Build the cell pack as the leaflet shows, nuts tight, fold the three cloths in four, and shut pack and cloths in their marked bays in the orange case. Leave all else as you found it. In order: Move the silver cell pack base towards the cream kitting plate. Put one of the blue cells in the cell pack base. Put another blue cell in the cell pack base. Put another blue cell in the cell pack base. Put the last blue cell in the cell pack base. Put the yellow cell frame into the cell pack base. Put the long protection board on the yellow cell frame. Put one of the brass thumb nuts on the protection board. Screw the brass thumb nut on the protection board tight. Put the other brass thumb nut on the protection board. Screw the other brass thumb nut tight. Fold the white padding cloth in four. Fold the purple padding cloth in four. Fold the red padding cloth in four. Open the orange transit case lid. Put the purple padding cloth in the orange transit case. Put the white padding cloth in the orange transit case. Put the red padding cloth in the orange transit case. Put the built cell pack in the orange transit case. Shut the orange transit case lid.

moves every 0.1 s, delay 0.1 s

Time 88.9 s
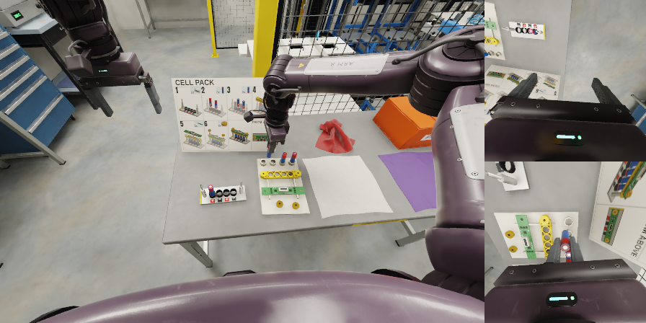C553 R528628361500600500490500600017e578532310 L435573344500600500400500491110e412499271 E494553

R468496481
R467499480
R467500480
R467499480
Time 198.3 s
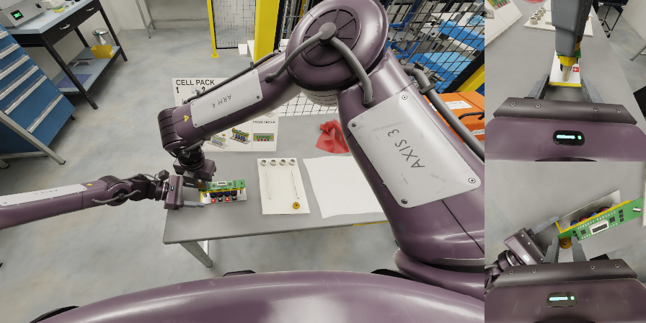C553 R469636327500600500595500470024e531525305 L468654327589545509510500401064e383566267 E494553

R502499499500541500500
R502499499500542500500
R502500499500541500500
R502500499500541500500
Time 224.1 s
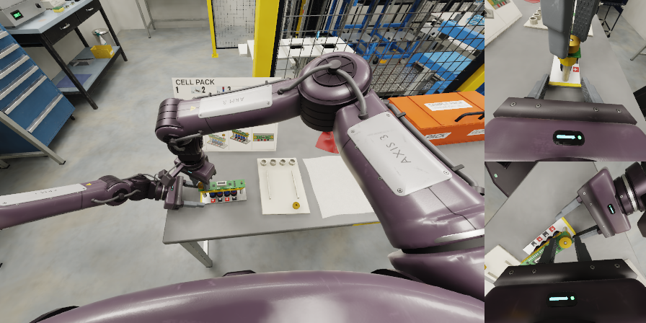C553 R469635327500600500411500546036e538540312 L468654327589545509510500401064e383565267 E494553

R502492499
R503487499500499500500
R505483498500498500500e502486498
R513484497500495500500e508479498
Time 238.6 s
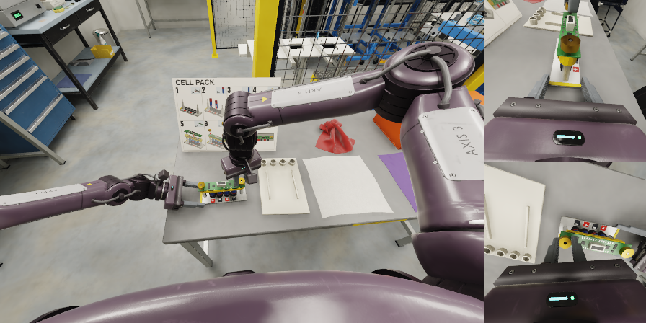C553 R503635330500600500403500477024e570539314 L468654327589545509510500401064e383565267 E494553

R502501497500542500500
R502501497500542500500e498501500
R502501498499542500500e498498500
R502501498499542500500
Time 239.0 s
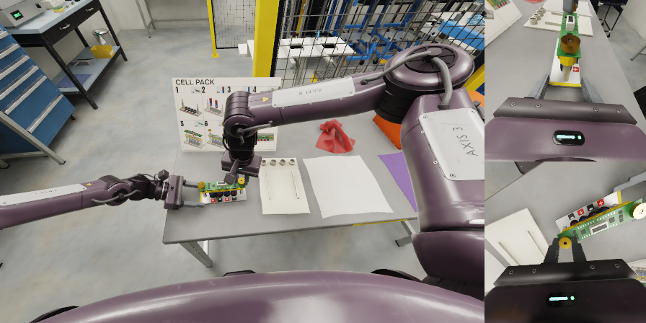C553 R503635330500600501405500532024e570538314 L468654327589545509510500401064e383565267 E494553

R502501498500542500500e498503501
R502501498500542500500e497498500
R501501498500542500500
R501501498500542500500e498502501
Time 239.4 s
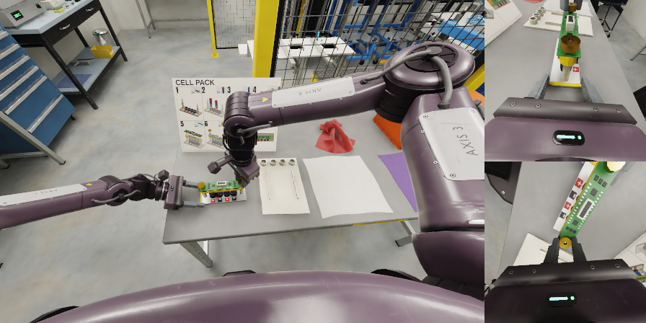C553 R503635330500600500444500583024e570538314 L468654327589545509510500401064e383566267 E494553

R501501498500542500500e498501501
R501501498500542500500e499504501
R501501498500542500500e498499500
R501501498500542500500
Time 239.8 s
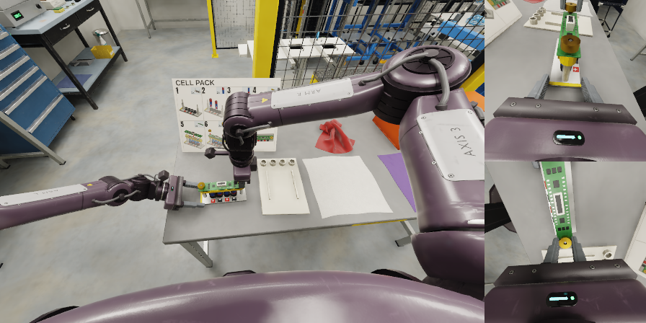C553 R503635330500600500512500599024e569538314 L468654327589545509510500401064e383566267 E494553

R501501498500541500500e499504501
R501501498500542500500e498498500
R502501498500542500500
R502501498500540500500e501507501
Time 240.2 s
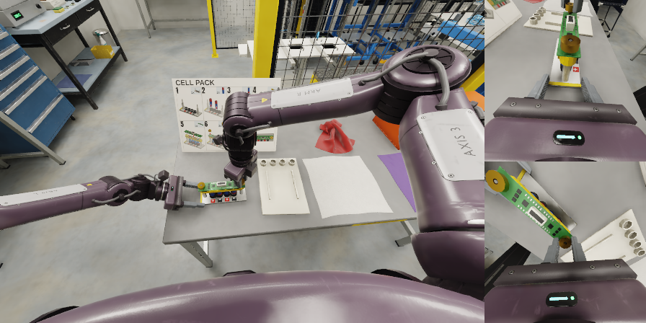C553 R503635330500600500569500572024e570539314 L468654327589545509510500401064e383566267 E494553

R502501499500533500500
R502501499500524500500
R502501499500513500500
hold
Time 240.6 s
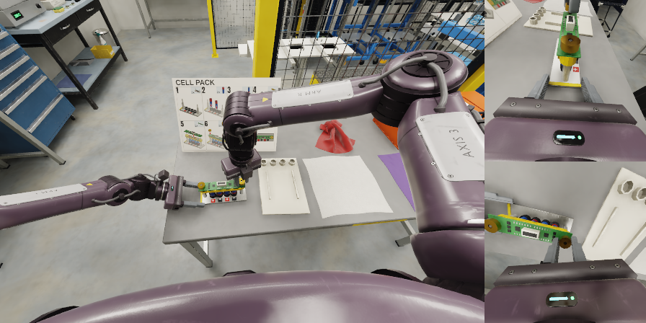C553 R503635330500600500593500536024e570541314 L468654327589545509510500401064e383566267 E494553

hold
R502501499500500500513
hold
hold
hold
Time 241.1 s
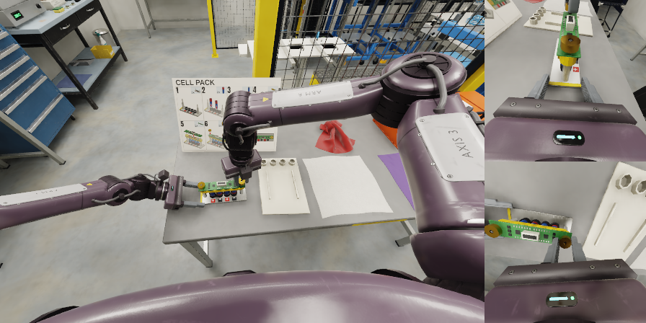C553 R503635330500600500594500535024e570541314 L468654327589545509510500401064e383566268 E494553

hold
hold
R500499498
hold
hold
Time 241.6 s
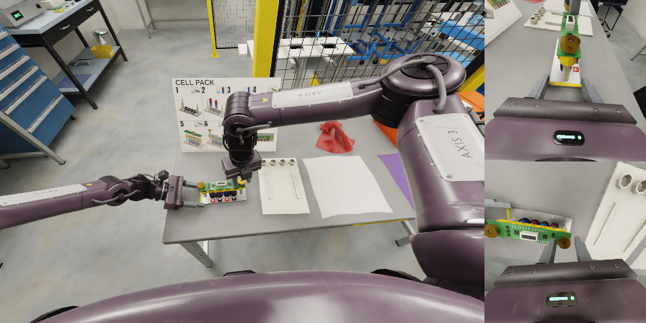C553 R503636330500600500594500535037e570541314 L468654327589545509510500401064e383566267 E494553

hold
R501499499500489500500
R501499499500477500500
R501499499500465500500e496490499
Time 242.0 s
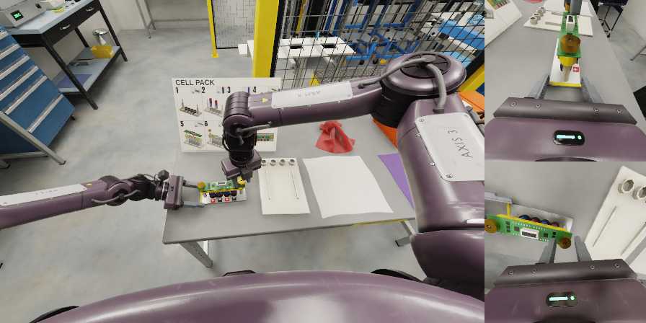C553 R503636330500600500589500546037e570541314 L468654327589545509510500401064e383566267 E494553

R501499499500455501500
R501499499500451500500
R501500499500450500500e494487498
R501500499500450500500
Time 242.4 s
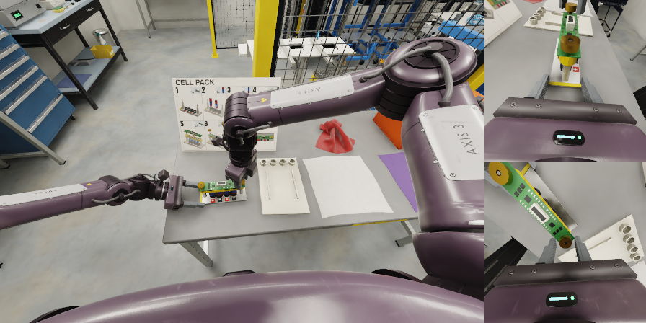C553 R503636329500600500540500591037e569537314 L468654327589545509510500401064e383566267 E494553

R501499499500450500500
R501499499500450501500
R501499499500450501500e493486497
R501499499501450500500
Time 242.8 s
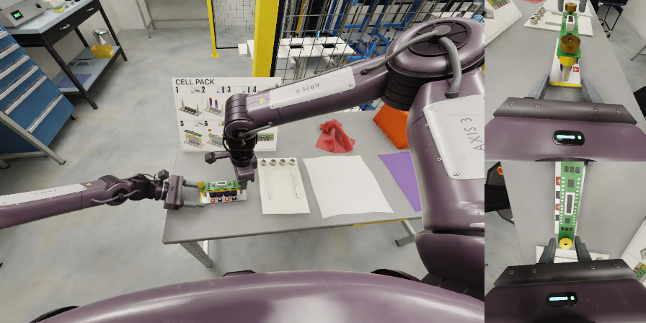C553 R503636330500600499456500590037e566529312 L468654326589545509510500401064e383566267 E494553

R501499499501450500500
R501500499500450500500e491488496
R501499499500450500500
R501499499500451500500
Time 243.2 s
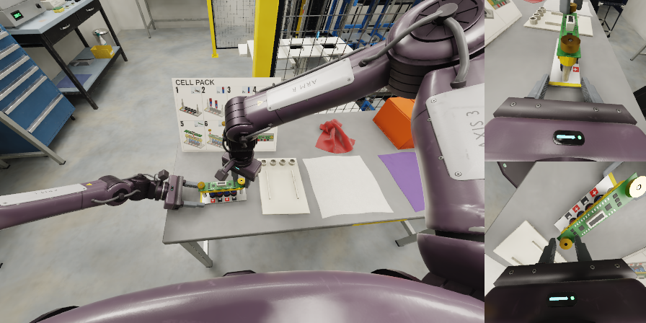C553 R503636330500600500410500543037e563525311 L468654327589545509510500401064e383565267 E494553

R501499499500451501500e496496499
R501499499500450501500e498499500
R501499499500450500500e498501500
R501500499500450500500e499503501
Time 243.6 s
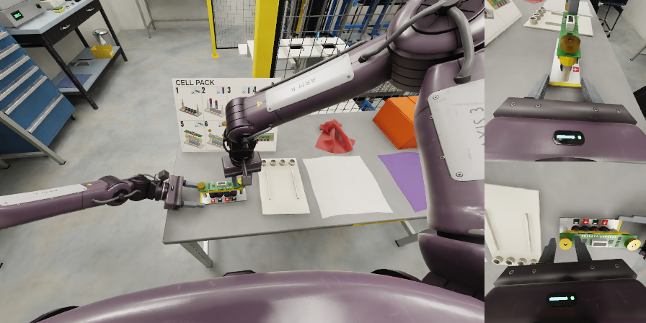C553 R503636330500600500405500469037e561522310 L468654327589545509510500401064e383566267 E494553

R501499499500450500500e499501501
R502499499500450500500e500502501
R501500499500450500500
R501500499500450500500e498500500
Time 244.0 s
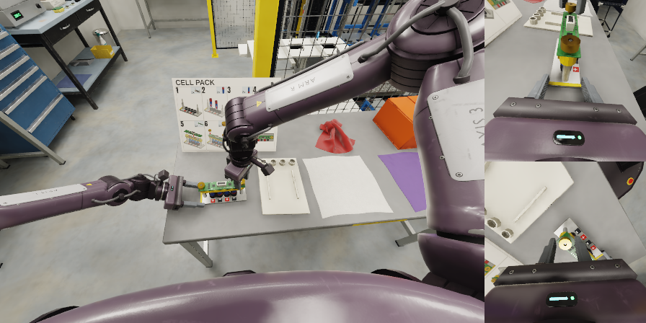C553 R503636330500600500453500412037e561522310 L468654327589545509510500401064e383566267 E494553

R501499499500450500500e500502501
R501499499500450501500e501503501
R501499499500450501500e500502501
R501499499500450500500e498501501
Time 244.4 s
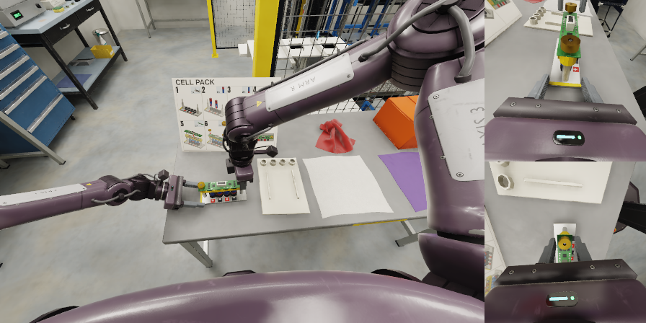C553 R503635330500600500528500404037e561521310 L468654327589545509510500401064e383566267 E494553

R501500499500450500500e497501501
R501500499500450500500e497500500
R501499499500452500500
R501499499500461500500
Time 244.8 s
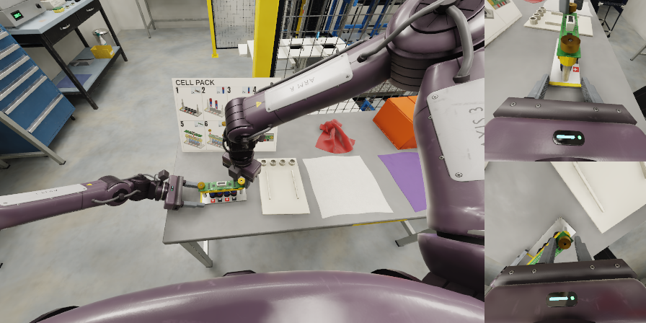C553 R503636330500600500587500450037e560521310 L468654327589545509510500401064e383566267 E494553

R501499499500472500500
R502500499500485500500
hold
hold
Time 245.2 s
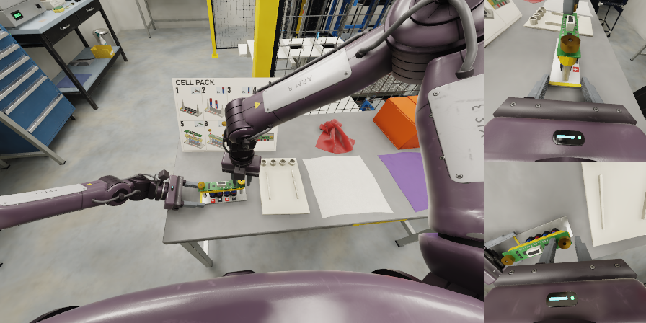C553 R503636330500600500599500484037e558518308 L468654327589545509510500401064e383566267 E494553

hold
R501499499500500500464
hold
hold
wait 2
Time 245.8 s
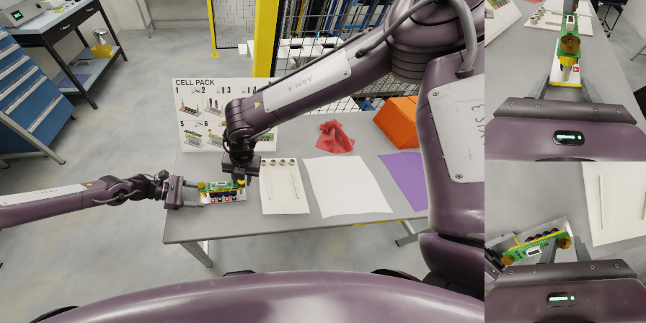C553 R503636330501600500599499484028e558518308 L468654327589545509510500401064e383566267 E494553

hold
hold
hold
R502499498500511500500
R502499498500522500500
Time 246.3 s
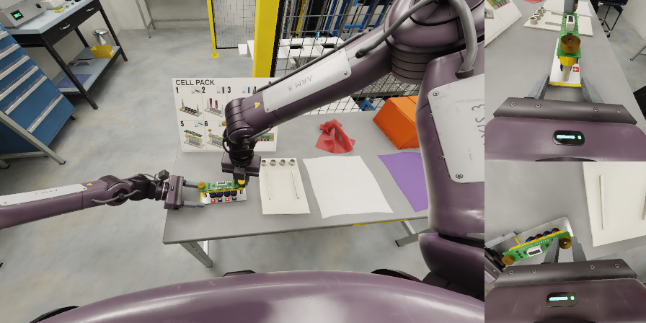C553 R503636330500600500598500482024e558518308 L468654327589545509510500401064e383566267 E494553

R502499499500533500500
R502499499500543500500
R502499499500547500500
R502499499500547500500
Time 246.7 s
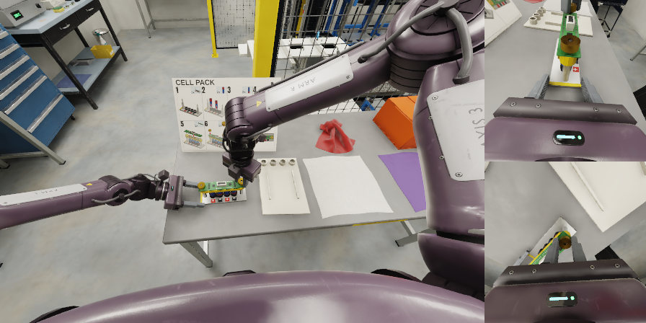C553 R503636330500600500568500427024e562524310 L468654326589545509510500401064e383566267 E494553

R502499499500547500500
R502499498500548500500
R502499498500548500500e504511503
R502499499500547500500
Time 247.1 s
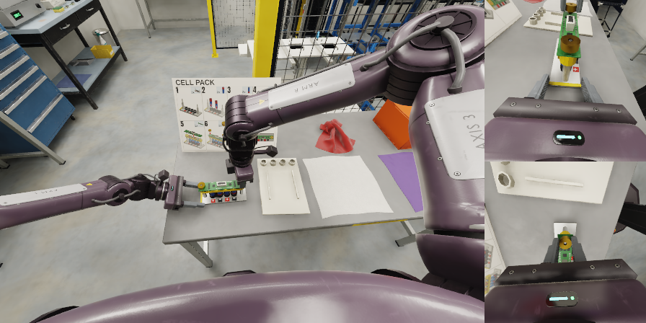C553 R503636330500600500502500400024e566529312 L468654326589545509510500401064e383565267 E494553

R502499499500547500500
R502499498500547500500
R502499498500547500500
R502499499500547500500
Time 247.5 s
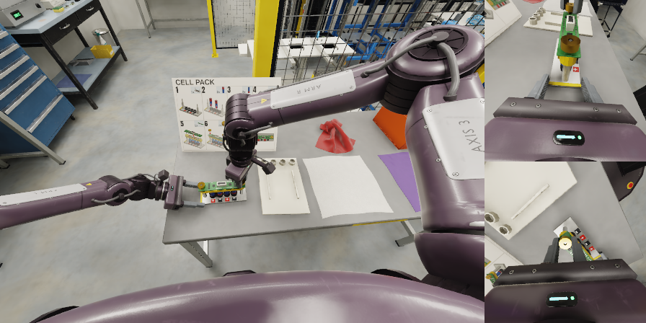C553 R503636330500600500443500418024e568533313 L468654326589545509510500400064e383565267 E494553

R502499499500547500500
R502499498500547500500
R502499498499547500500e498504501
R502499499499547500500e496497500
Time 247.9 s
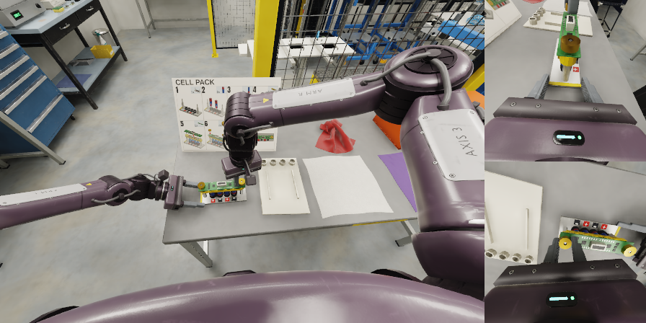C553 R503636330499600500403500475024e570539314 L468654326589545509510500400064e383566267 E494553

R501499498500547500500
R501499498500547500500e497499500
R501499499499547500500
R501499499500547500500e497499500
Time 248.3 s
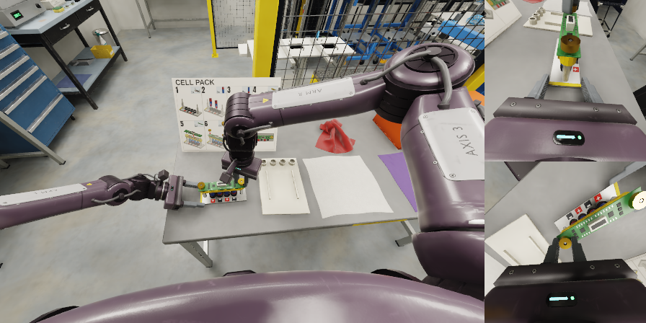C553 R503636330500600500411500545024e570538314 L468654326589545509510500400064e383566267 E494553

R501499499500547500500e498498500
R501499499500547500500
R502499499500547500500e499500500
R502499499500547500500
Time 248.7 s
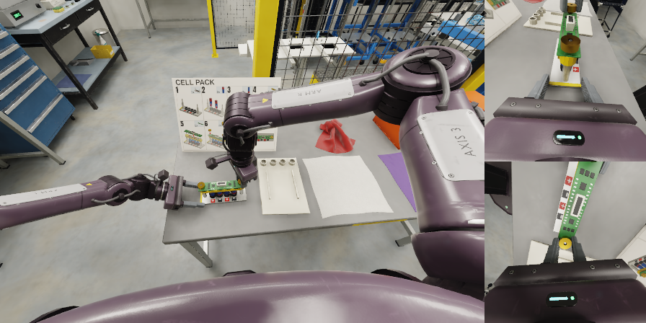C553 R503636330500600500463500593024e570539314 L468654326589545509510500401064e383565267 E494553

R502499499500547500500e498498500
R502499499500547500500e497496500
R501499499500547500500
R502499499500547500500e498500500
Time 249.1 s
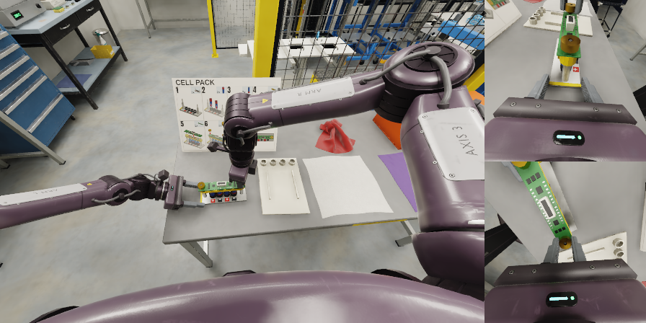C553 R503636330500600500534500594024e569538314 L468654327589545509510500401064e383566267 E494553

R502499499500547500500
R502499499500545500500e500506501
R502498499500537500500
R502498499500526500500
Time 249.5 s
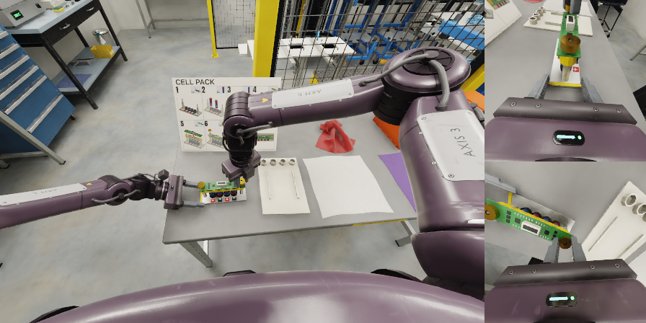C553 R503636330500600500589500546024e570540314 L468654326589545509510500401064e383565267 E494553

R501498499500514500500
hold
hold
R501498498500500500513
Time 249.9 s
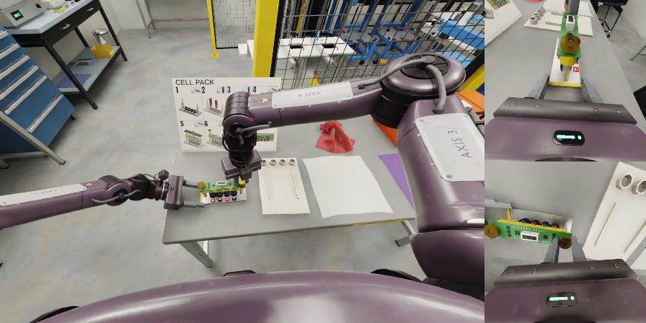C553 R503636330500600500594500535024e570541314 L468654326589545509510500401064e383565267 E494553

hold
hold
R502498499
hold
R501500499
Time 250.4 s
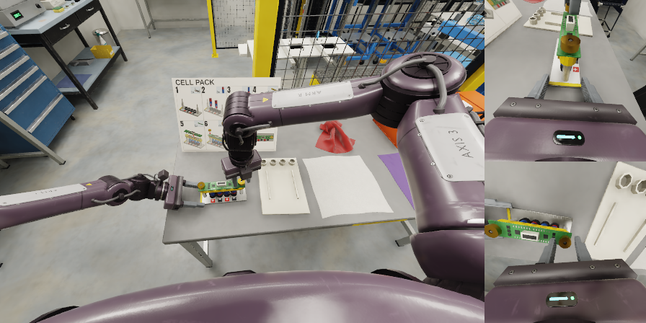C553 R503635330500600500594500535037e570541314 L468654327589545509510500401064e383566267 E494553

hold
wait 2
R501500499500489500500
R501500499500477500500
R501499499500464500500e496490499
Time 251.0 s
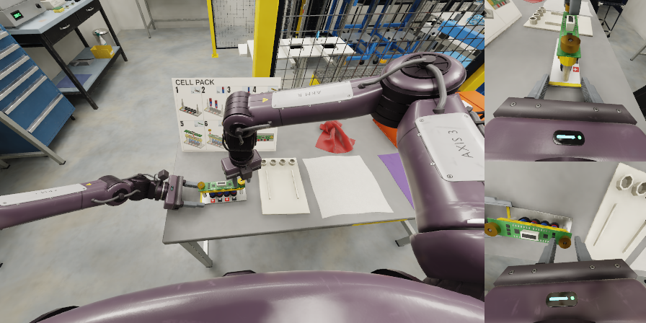C553 R503636330500600500589500545037e570541314 L468654327589545509510500401064e383566267 E494553

R501499499500455500500
R501499499500451500500
R501499499500450501500e495488498
R501499499500450501500
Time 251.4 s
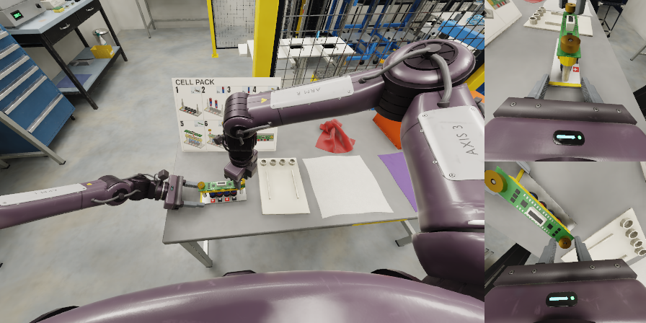C553 R503636330500600500540500591037e568535313 L468654327589545509510500401064e383565267 E494553

R501499499500450500500
R501499499500450500500e491488498
R501499499500450500500
R501499499500450500500
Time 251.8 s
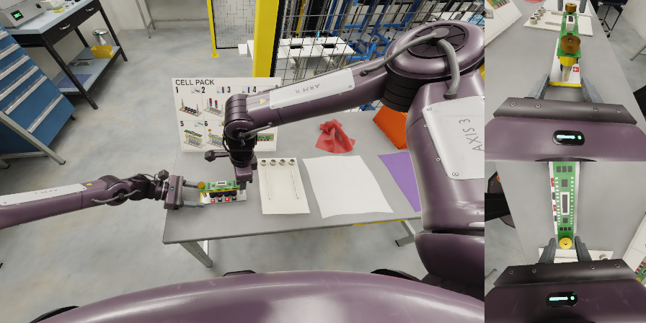C553 R503636330500600500465500594037e566530312 L468654327589545509510500401064e383566267 E494553

R501500499501450500500e491487496
R501499499500450501500
R501499499500450500500
R501499499500451500500e489487495
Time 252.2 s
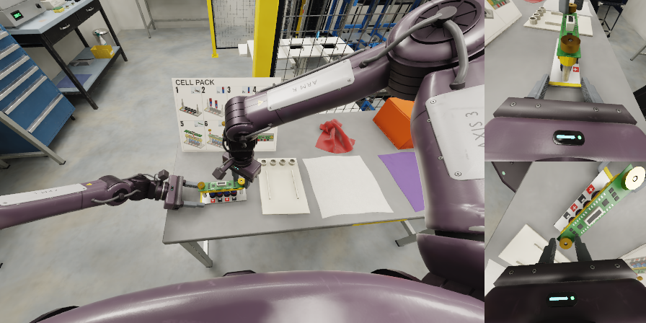C553 R503636330500600500410500543037e562524311 L468654327589545509510500401064e383566267 E494553

R501499499500450500500e494493498
R501499499500450501500
R501500499500451501500e500502501
R501500499500450500500e501505502
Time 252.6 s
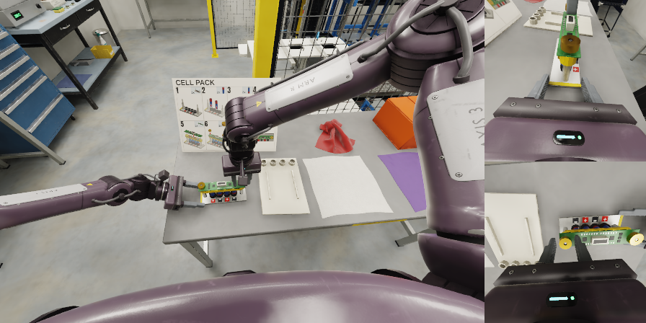C553 R503636330500600500402500478037e561521310 L468654327589545509510500401064e383566267 E494553

R501499499500450500500e499502501
R501499499500450500500e498500500
R501499499500450500500e498498499
R501499499500450500500e500502501
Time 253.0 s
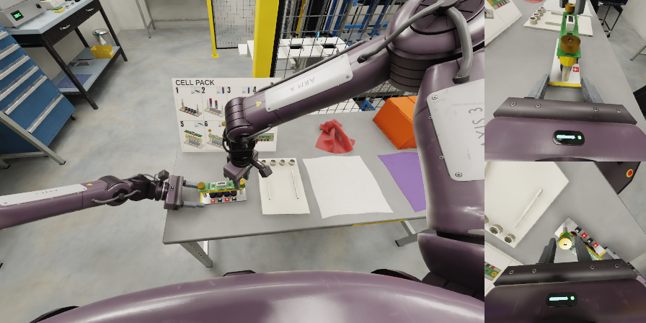C553 R503636330500600500445500416037e561522310 L468654327589545509510500401064e383566267 E494553

R501499499500450500500e500502501
R502500499500450501500e500502501
R501500499500450501500e498500500
R501500499500450500500e497500500
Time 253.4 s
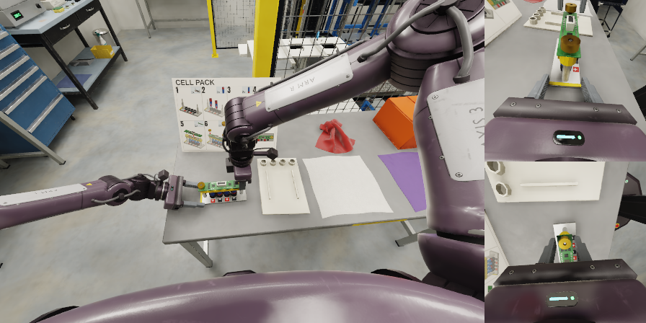C553 R503636330500600500519500402037e561522310 L468654327589545509510500401064e383566267 E494553

R501499499500450500500e498502501
R501499499500450500500e498500500
R501499499500452500500
R501499499500461500500
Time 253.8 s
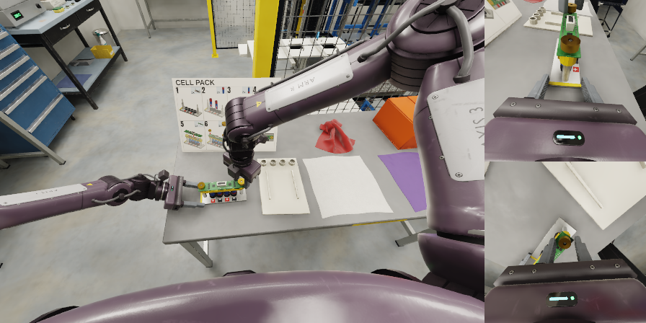C553 R503636330500600500587500450037e559520309 L468654327589545509510500401064e383566267 E494553

R501499499500472500500
R501500499500485500500
hold
hold
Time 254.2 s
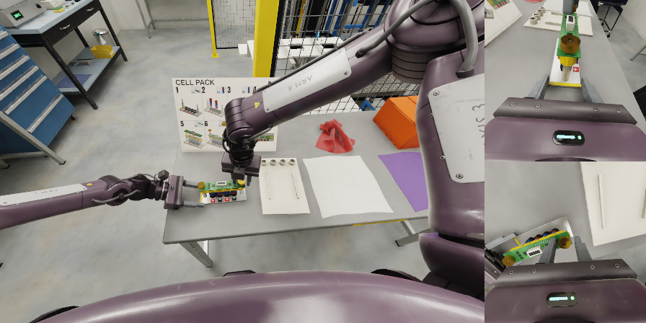C553 R503636330500600500599499483037e558518308 L468654327589545509510500401064e383566267 E494553

R502499499500500500464
hold
hold
hold
hold
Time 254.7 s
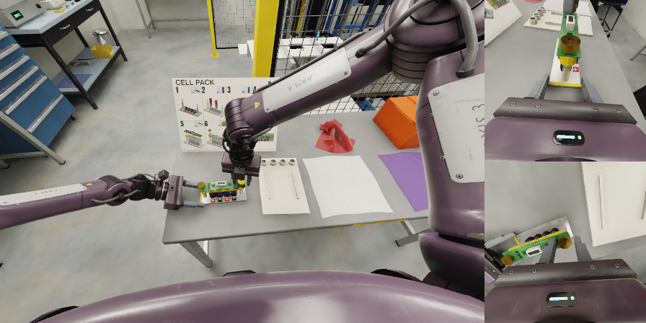C553 R503636330501600500599499484037e558518308 L468654327589545509510500401064e383566267 E494553

hold
hold
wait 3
R502500499500510500500
R502500499500522500500
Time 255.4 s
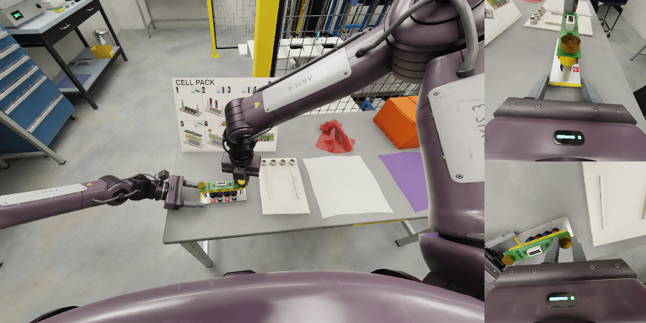C553 R503636330500600500599500484024e558518308 L468654327589545509510500401064e383566267 E494553

R502500499500534500500
R502500499500542500500
R502500499500546500500
R502500499500547500500
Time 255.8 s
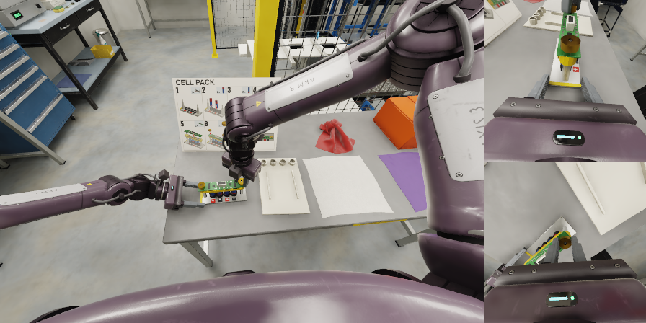C553 R503636330500600500575500433024e562523310 L468654327589545509510500401064e383566267 E494553

R502499499500548500500
R502499499500548500500
R502499499500547500500
R502499499500547500500
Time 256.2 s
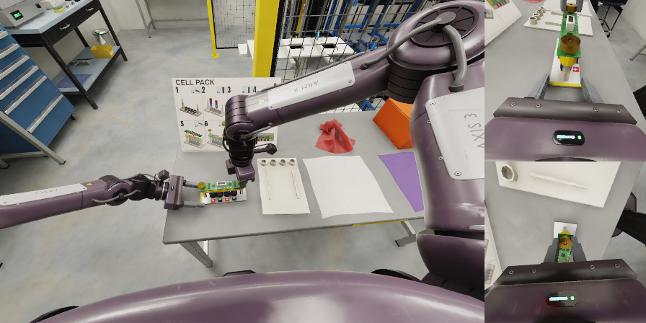C553 R503636330500600500521500402024e565528312 L468654326589545509510500401064e383565267 E494553

R502499498500548500500e503511503
R502499498500548500500
R502499498500547500500
R502499499500547500500
